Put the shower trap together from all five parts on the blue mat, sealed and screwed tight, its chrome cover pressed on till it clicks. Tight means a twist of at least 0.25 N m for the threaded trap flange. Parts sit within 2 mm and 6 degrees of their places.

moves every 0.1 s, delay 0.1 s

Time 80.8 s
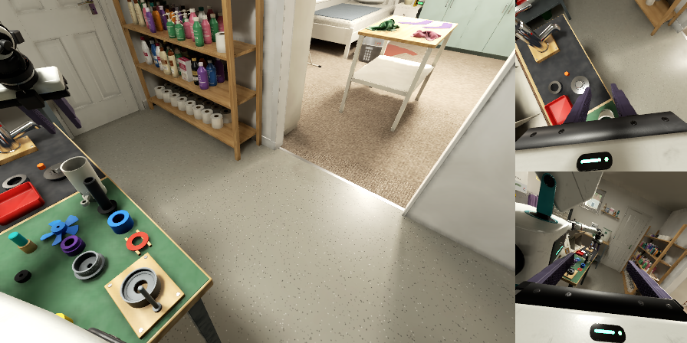C544 R563517261415507553549473583128e616585205 L368589386479590537587500548048e376537287

L448520499501490500500
L453526500501493500500
L461533500501497501500
Re500500500 L475537500e504503506
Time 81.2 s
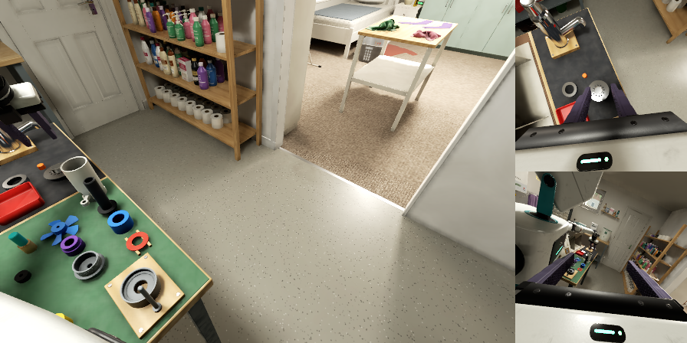C544 R563517261415507553549473583128e616585205 L346600386475590535581499559048e377538288

L488536500
L496528501
L499521500
L500510500500499500500
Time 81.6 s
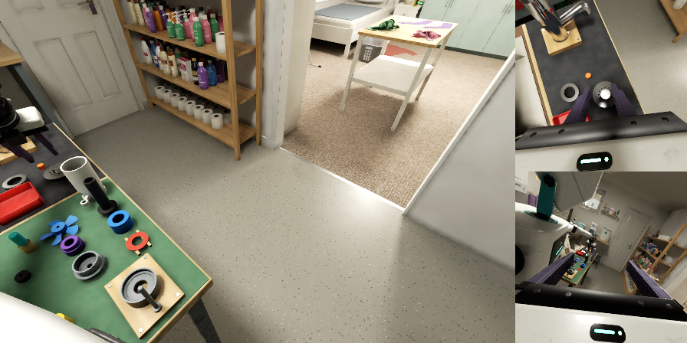C544 R562517261415507553549473583128e616585205 L341615386474590536581500559048e379540291

L501503500
hold
hold
L504505501
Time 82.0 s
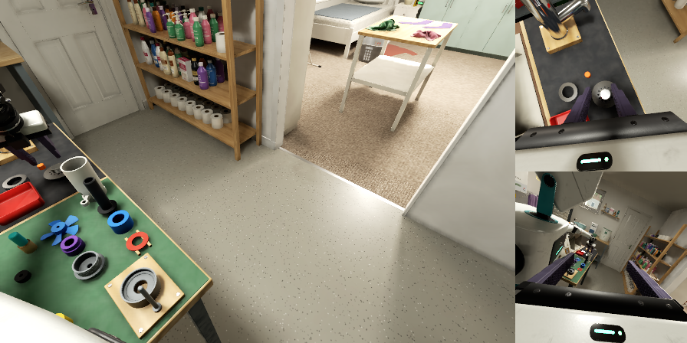C544 R562517261415507553549473583128e616585205 L341615386474590535580500560048e379541291

L508511502
L507515502
L503517501
L500515500
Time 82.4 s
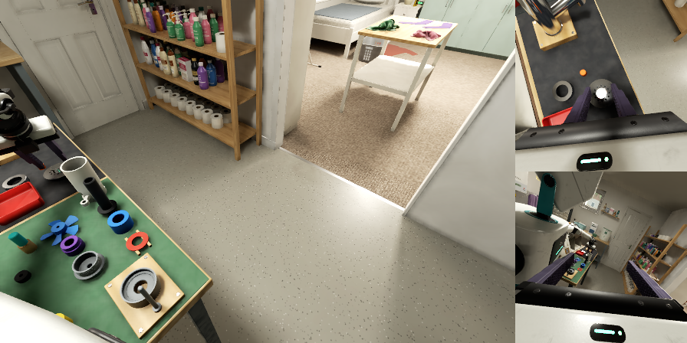C544 R562517261415507553549473583128e616585205 L343620386474590535580500559048e379542292

L500511500
L500506500
hold
hold
